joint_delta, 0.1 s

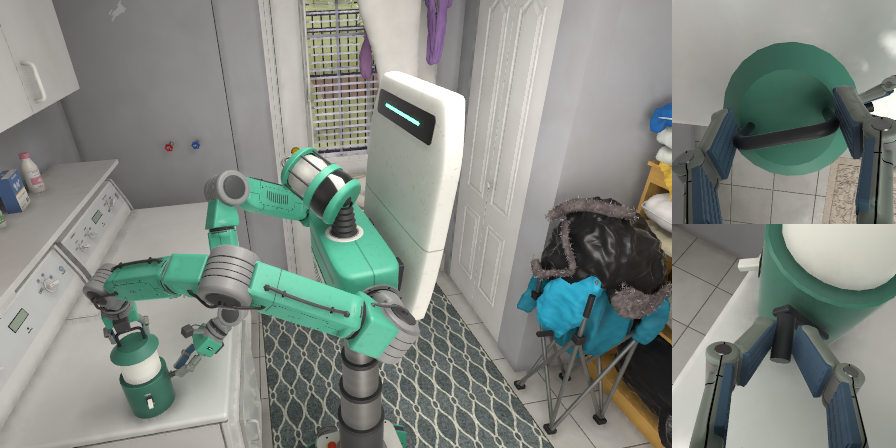R joints 125 -11 39 112 41 51 -39, 526 18 111, 77 16 -62, 21 -98 1, 15. L joints 125 -3 37 62 -14 -57 -49, 622 -1 249, 8 -34 -94, -98 -20 -1, 65. Torso joints 411. Base. Camera 288 936 998, -21 -85 -48, -97 25 -4

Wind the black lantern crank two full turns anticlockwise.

R463495494483478514507497 L490497497492500500502490 B500500500
